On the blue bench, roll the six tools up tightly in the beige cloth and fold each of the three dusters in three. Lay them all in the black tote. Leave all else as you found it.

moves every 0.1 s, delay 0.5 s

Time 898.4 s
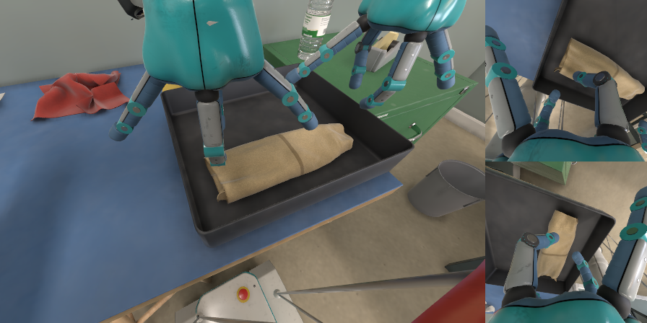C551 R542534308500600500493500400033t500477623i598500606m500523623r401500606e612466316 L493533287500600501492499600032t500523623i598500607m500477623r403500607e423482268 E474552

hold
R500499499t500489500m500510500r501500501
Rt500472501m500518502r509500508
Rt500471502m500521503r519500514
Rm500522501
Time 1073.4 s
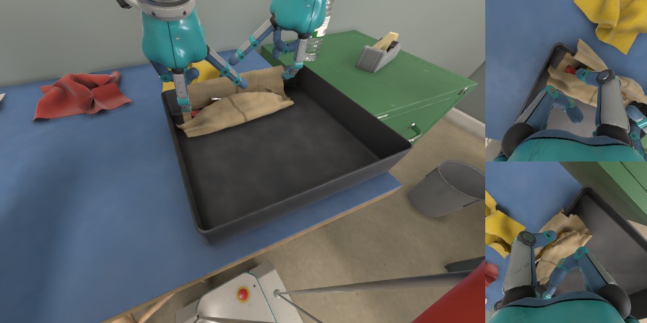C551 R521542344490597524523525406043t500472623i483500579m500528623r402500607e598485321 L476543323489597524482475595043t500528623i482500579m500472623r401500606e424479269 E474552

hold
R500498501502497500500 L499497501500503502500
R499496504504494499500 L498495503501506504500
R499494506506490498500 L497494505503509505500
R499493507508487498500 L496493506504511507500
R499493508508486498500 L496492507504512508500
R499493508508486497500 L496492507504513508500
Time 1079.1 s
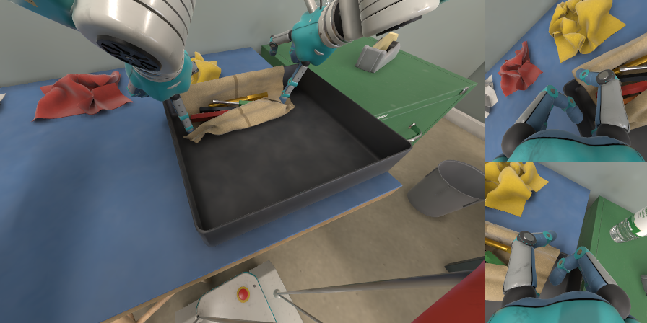C551 R526544355466560573593531518043t500472623i483500579m500528623r402500607e610482316 L466543329469566569586488550043t500528623i483500579m500472623r404500609e426468271 E474552

L500498499r496500496
hold
Lr496500496
Lr498500498
hold
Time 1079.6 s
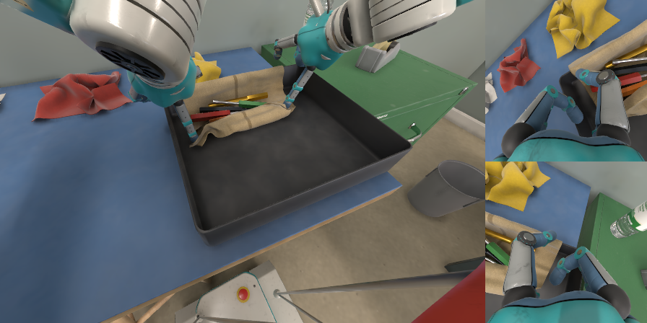C551 R527544352466560573593531518043t500472623i483500579m500528623r402500607e611482315 L467543326469566569586488550043t500528623i483500579m500472623r404500609e427468271 E474552

hold
R501499497 L502499498r499500499
R501499495 L504499497
R502499492 L507499496
R502499490 L508499494
R502499490 L509499494
R502499490 L509499493
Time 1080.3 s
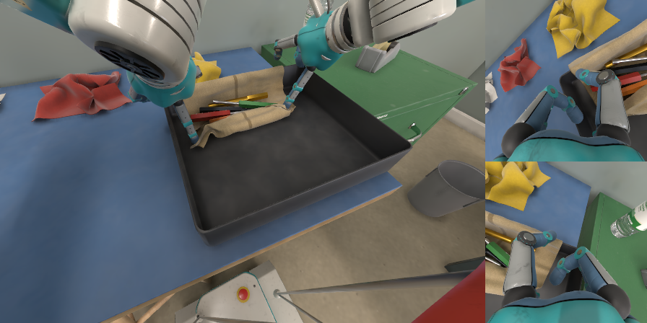C551 R527544352466560573593531518043t500472623i483500579m500528623r402500607e611482315 L467543326469566569586488550043t500528623i483500579m500472623r402500607e427468271 E474552

R502499490 L508499492
R503499490 L507499492
R503499489 L506499491
R504499490 L506499491
R504499491 L506499491
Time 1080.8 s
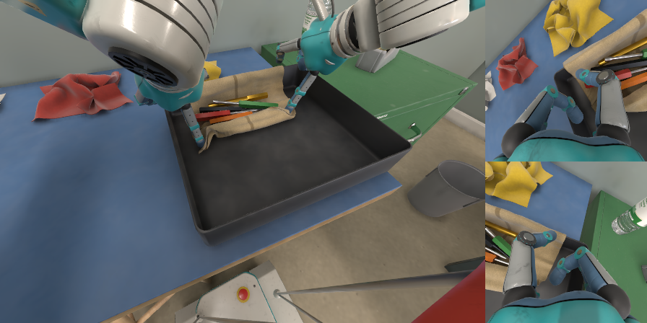C551 R528544348466560572593532518043t500472623i483500579m500528623r402500607e612483314 L471543324469566569586488550043t500528623i483500579m500472623r401500606e430469272 E474552

R505499491 L506499491
R505499490 L506499491
R504498490 L506499491
R504498491 L506499491
R504499491 L506499491
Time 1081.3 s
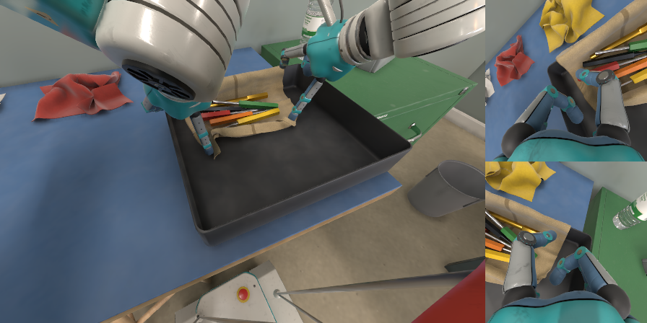C551 R530544343466560573593531518043t500472623i483500579m500528623r402500607e613484313 L475544319469566569586488550043t500528623i482500579m500472623r401500606e432470272 E474552

R504499491 L505499491
R504499492 L505499492
R503499494 L504499494
R502499495 L502498496
L501498498
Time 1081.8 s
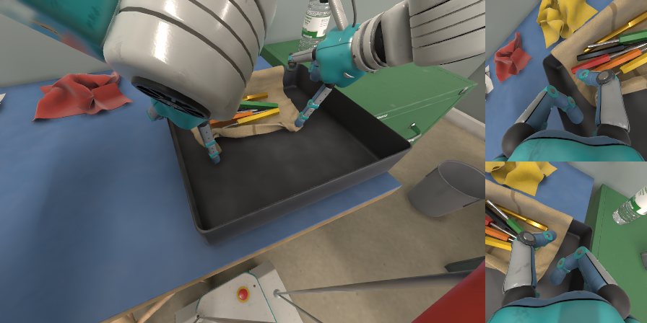C551 R532544338466560572593532518043t500472623i483500579m500528623r402500607e615484311 L478544314469566569586489550043t500528623i483500579m500472623r401500606e434471272 E474552

L501499499
hold
L500499499
R500498500 L500498499
R500494499 L500493499
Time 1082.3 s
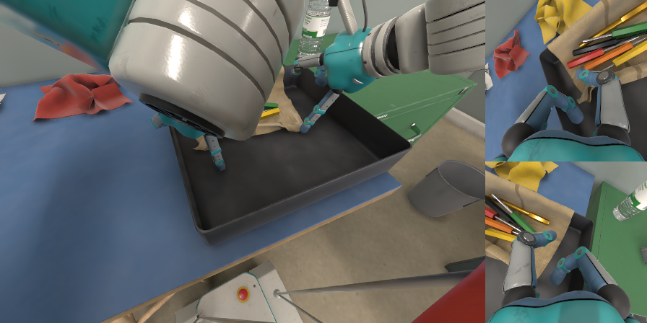C551 R533544334466560572593532518043t500472623i483500579m500528623r402500607e616484310 L480544311469566569586489550043t500528623i482500579m500472623r401500606e435471272 E474552

R500490499 L500488500500499499500
R500489498498502500500 L501488499499496496500
R499490496495504500500 L502491499498492492500
R499492496492506501500 L502494499497489490500
R499495497490507502500 L501496499497489489500
R500497497490507502500 L501497499497489489500
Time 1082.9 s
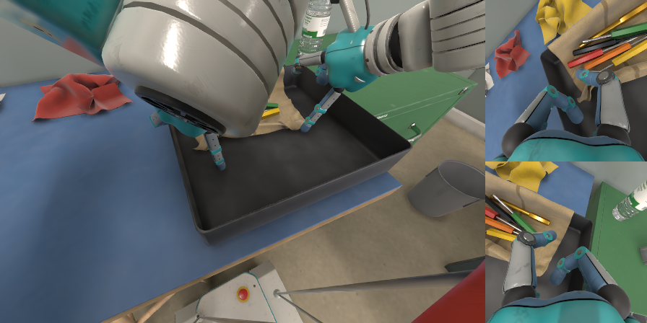C551 R533542334466560573593531518043t500472623i483500579m500528623r402500607e616483310 L480542311469566568586488550043t500528623i483500579m500472623r401500606e435470272 E474552

R500497497490507502500 L502497499497488489500
R500497497490508502500 L503498498497488489500
R499498497490508502500 L502498498497488489500
R499498496490507502500 L501498498497488489500
R499498496490507502500 L502498499498489489500
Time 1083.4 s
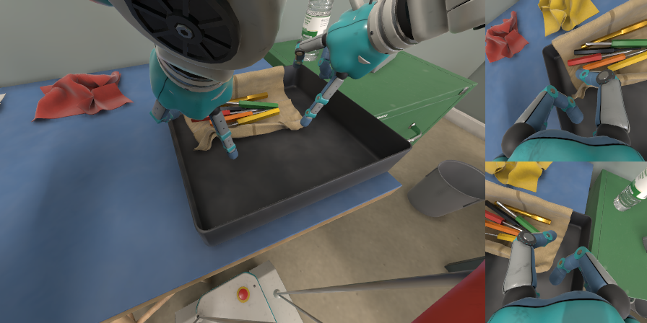C551 R533539333472570566594535502043t500472623i483500579m500528623r402500607e615480312 L481539310470575559571477566043t500528623i482500579m500472623r401500606e430471272 E474552

R499498496489508502500 L502499498498489489500
R499499496489508502500 L502499498497488489500
R499499496490507502500 L501499499497488489500
R500499496490507502500 L501500499497488490500e495505498
R500499496490508501500 L501500499496487492500
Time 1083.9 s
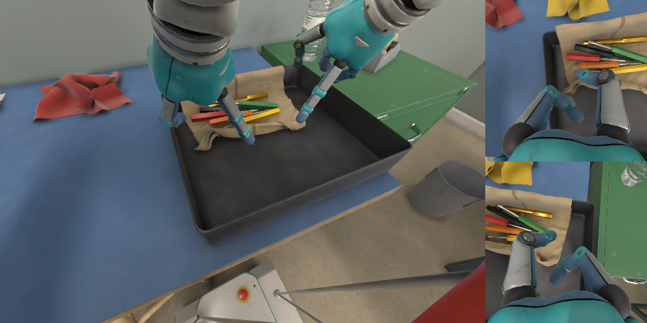C551 R533539331479581554590538479043t500472623i483500579m500528623r402500607e613478314 L482539309476585547546467583043t500528623i482500579m500472623r401500606e427476270 E474552

R499500497490508501500 L502500499495487493500
R499501497491508500500 L502501500494487493500
R499500497491509498500 L500501500495486494500
R499501497491509498500 L500501499495486494500
R499502496492509498500 L500502499495486494500
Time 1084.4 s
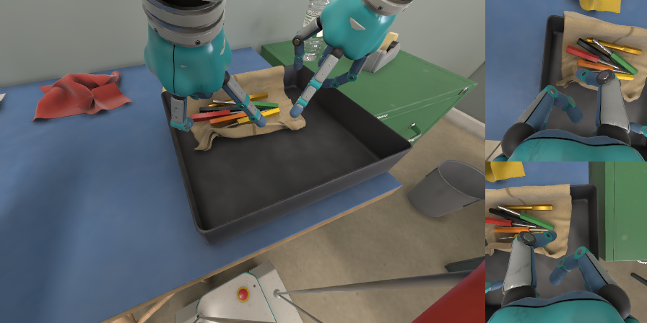C551 R532539329482589541585535461043t500472623i483500579m500528623r402500607e611476316 L482539309482591537521467592043t500528623i482500579m500472623r401500606e424479269 E474552

R499502496492509498500 L500503500495486494500
R499502497491509498500 L501502500494486494500
R499503497491509498500 L501502500494486494500
R499503496491509498500 L500503500495486494500
R499502496491509498500 L500503499495486494500
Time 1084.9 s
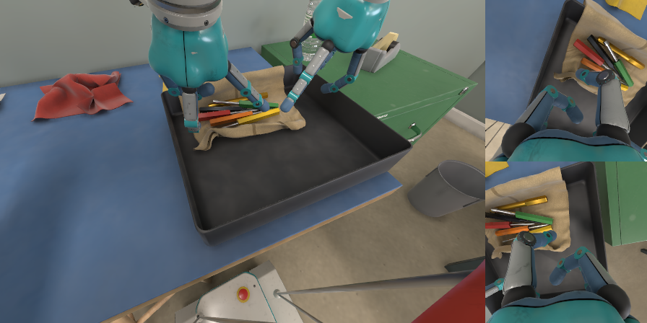C551 R532541327490596528577525442043t500472623i483500579m500528623r402500607e608477318 L483541309485596523492476597043t500528623i483500579m500472623r401500606e425483268 E474552

R499502497492509498500 L500502499495486494500
R499503497492509498500 L500502499495487495500
R499502497493508498500 L500501500496488495500
R499501498495506499500 L500501500497491496500
R500500498496504499500 L500500500498494497500
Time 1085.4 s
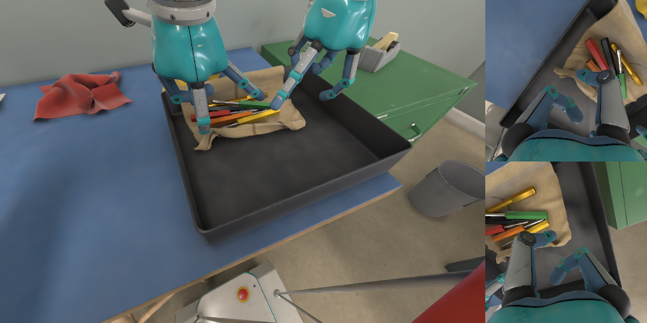C551 R531543325497599512566511426043t500472623i483500579m500528623r402500607e604479320 L483543308493599509464489593043t500528623i483500579m500472623r401500606e425488267 E474552

L500499499499497499500
R500499499 L500499499
L500499499500500500500
hold
Ri500500501
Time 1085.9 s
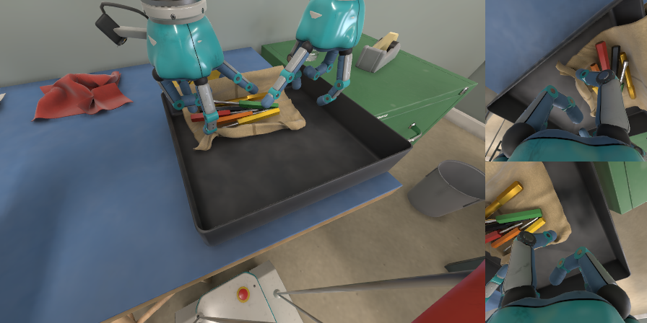C551 R531545324501600500555499417043t500472623i483500579m500528623r402500607e601481321 L483545308500600501446500584043t500528623i483500579m500472623r401500606e425491266 E474552

Rt500493502i504500514m500506502r503500502
Rt500479504i528500539m500521504r511500508
Rt500467502i561500546m500535502r519500513
Rt500464498i581500531m500538498r520500512
Ri565500510r514500507
Rt500487497i542500496m500514496r506500502
Rr500500499
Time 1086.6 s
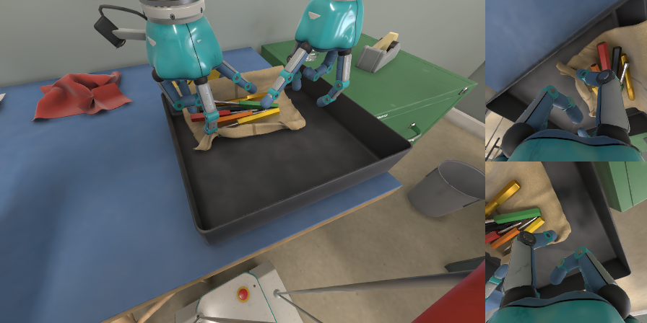C551 R531545324501600500555500417050t500468624i484500586m500531624r404500609e601481321 L483545308500600500445500584043t500528623i482500579m500472623r401500606e424491266 E474552

Rr498500498
Rt500504500i498500499m500497500r501500498
R500499500500502500500t500512500i489500500m500488500r508500497 L500498500500502500500
R498499500500503500500i489500500 L499496500501504501500
R497499500500505500500t500510499i490500499m500490499 L497494500501506501500
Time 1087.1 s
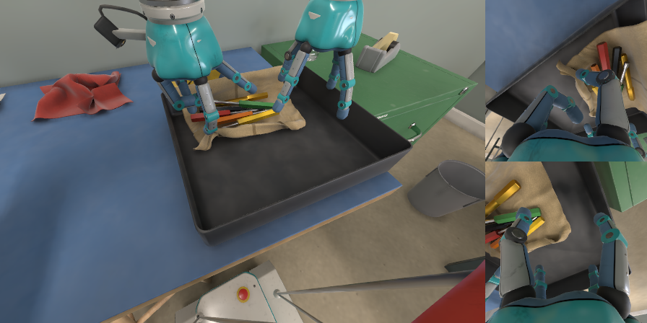C551 R531545324501600500555500417126t500429624i567500625m500571624r430500626e601481321 L483545308500600500445500584043t500528623i483500579m500472623r401500606e424491266 E474552

R496499500500507500500t500507499i490500499m500490499r507500498 L496493499501508501500
R495499500500507500500t500505500i489500500m500489500r510500500 L495493500501509501500
R495499501501507500500t500505500i488500500m500488500r512500500 L495493500502509501500
R496499501501508500500t500506500i488500500m500488500r512500500 L496493500502509501500
R496499500500507500500t500507500i488500500m500488500r512500500 L496493500501509501500
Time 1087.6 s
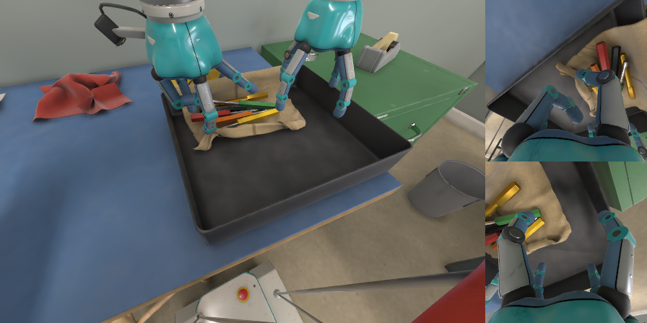C551 R530545324501600500552499415109t500439624i561500624m500561624r439500624e601481321 L483544308500600501449499586043t500528623i482500579m500472623r401500606e424490266 E474552

R496499500500507500500t500508500i488500500m500488500r512500500 L496493500501509501500
R495499500500507500500t500508500i488500500m500488500r512500500 L496493500501509502500
R495499500500507500500t500508500i488500500m500488500r512500500 L496493500502508502500
R496499500500507500500t500511500i488500500m500488500r512500500 L496493500502508501500
R496499501500507500500t500512500i494500500m500495500r511500500 L496494500501509501500
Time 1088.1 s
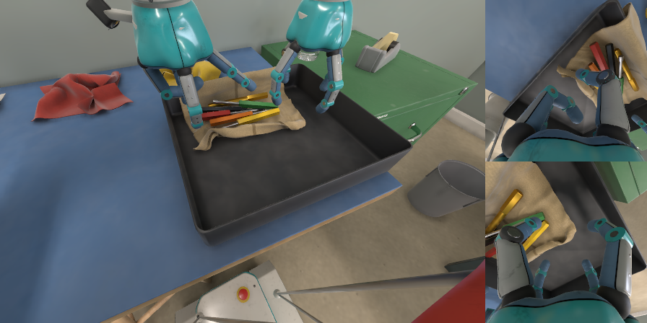C551 R527545325501600500539500408081t500450623i543500623m500544623r455500623e598483322 L480540309498600504466496594043t500528623i483500579m500472623r401500606e421487266 E474552

R496499501500508500500t500512500i494500500m500495500r506500500 L496494500501509501500
R496499500500508500500t500512500m500496500r505500500 L496494500501509501500
R496500500500507500500t500509497i484500495m500484495r514500495 L497495501502509501500
R496500500500507500500t500503500i499500500m500498500r502500500 L497496501502509502500
R496500500501507500500t500507498i491500497m500491497r509500497 L497496501501508502500
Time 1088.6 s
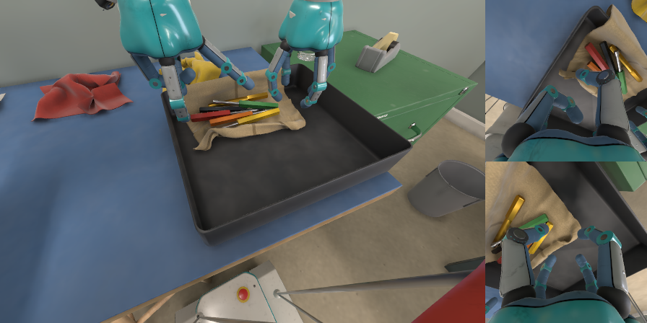C551 R525545325501600500527500404053t500462623i528500623m500529623r470500623e596484323 L477538309497600507480493598043t500528623i482500579m500472623r401500606e418484267 E474552

R496500500501507500500t500500501i506500502m500505502r495500502 L497496501501508502500
R496500500500507500500t500500501 L497496501501509502500
R496500500500507500500 L497496502501509503500
R495500500500507500500 L498496502502508503500
R495501500500507500500 L498497502502508502500
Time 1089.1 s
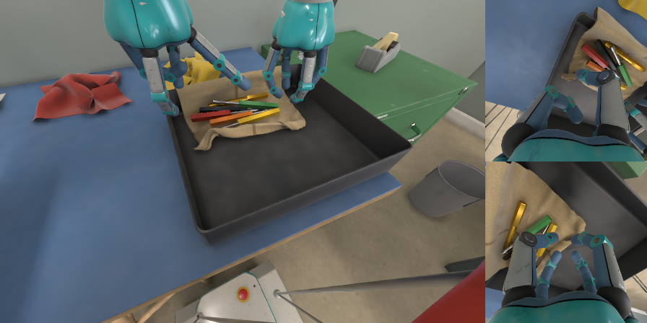C551 R522546326501600500513500401031t500476622i519500622m500519622r481500622e593486323 L475536310495599510498490599043t500528623i482500579m500472623r401500606e417482267 E474552

R495501500500508500500 L497497501501509502500
R495501500500508500500 L497497502501509502500
R496501500500507501500 L497497502501508502500
R496502500500507501500 L497497502501508503500
R495502500500507500500 L498497502502509503500
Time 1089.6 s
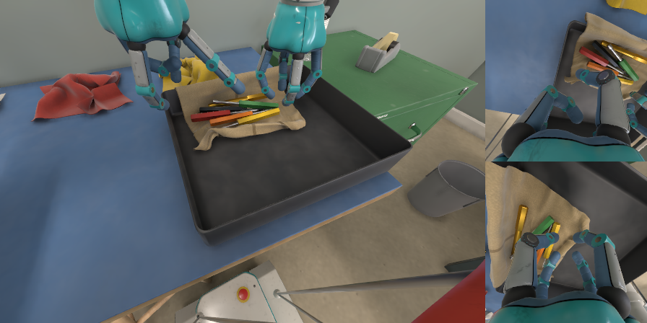C551 R520547326501600500499500400033t500476623i523500623m500523623r477500623e591487324 L474534311493599514514487598043t500528623i483500579m500472623r401500606e416479267 E474552

R495501501500507500500 L498498502502509502500
R496501501501507500500 L497498502501508502500
R496502500501507500500 L498497502501508502500
R496502499500507500500 L498497502501509502500
R496501500500507500500 L498498501501508502500
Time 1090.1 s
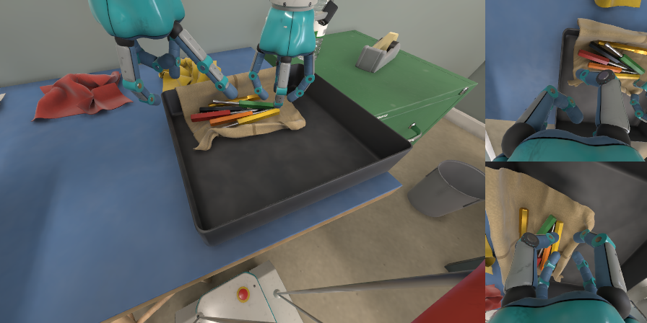C551 R517548327500600500485500401034t500476623i524500623m500523623r477500623e588489324 L472533313491598517531487594043t500528623i482500579m500472623r401500606e415477267 E474552

R496501500500506500500 L498498501501507502500
R497501500500504500500 L499497501501506502500
R499500500500503500500 L499498501501504501500
R500499499500502500500
L500499499
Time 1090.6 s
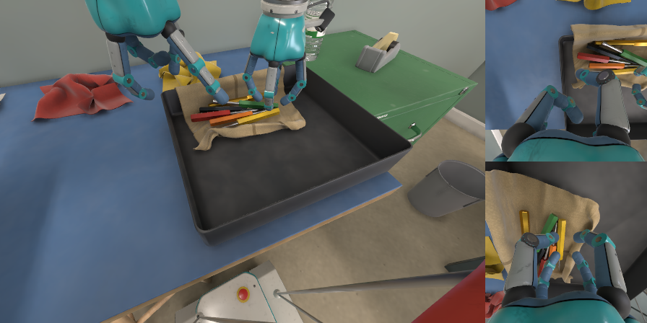C551 R515550327500600500472500404034t500476623i524500623m500523623r477500623e586491324 L470533315491597521547486587043t500528623i483500579m500472623r401500606e414475267 E474552

hold
hold
R500500500
R500502500
R501504499
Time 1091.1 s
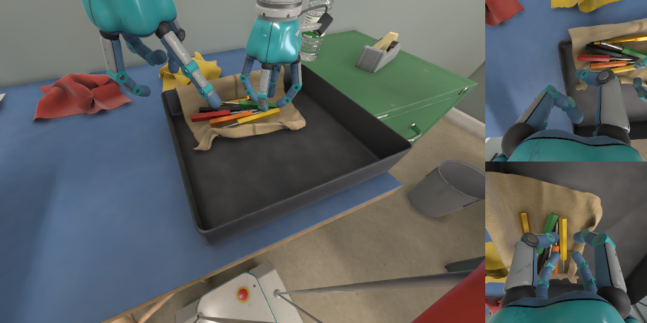C551 R513551328500600500466500406034t500476623i524500623m500523623r477500623e585492324 L470532315490597523553486583043t500528623i482500579m500472623r401500606e413475267 E474552

R501505499
R500505499
R500506499
R501506500
R501506500
R501506499
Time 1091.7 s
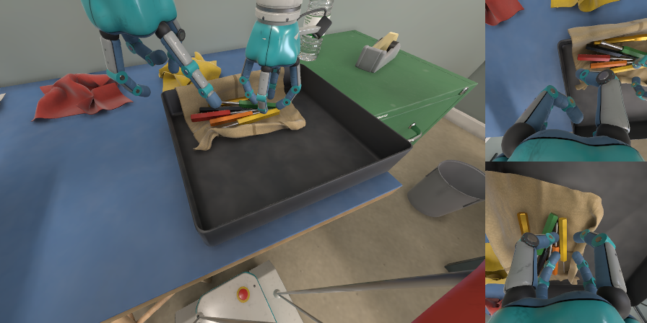C551 R514552328500600500466500406034t500476623i524500623m500523623r477500623e585493323 L470532315490597523553486583043t500528623i483500579m500472623r401500606e413475267 E474552

R500506499
R500505499
R500504498
R501503499r499500500
R501502499
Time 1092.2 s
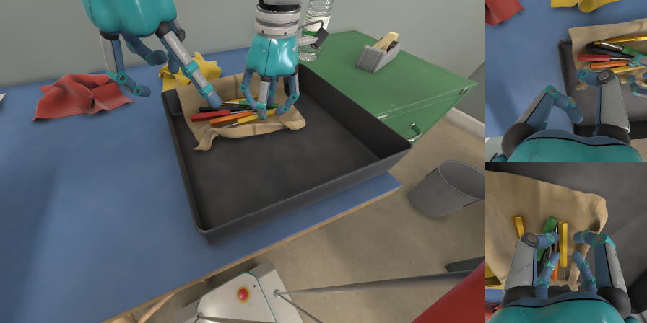C551 R514556328500600500466500406034t500476623i524500623m500523623r477500623e585495322 L470532315490597523553486583043t500528623i483500579m500472623r401500606e413475267 E474552

Rr497500501
R501501499t500499500
hold
Rr496500501
hold
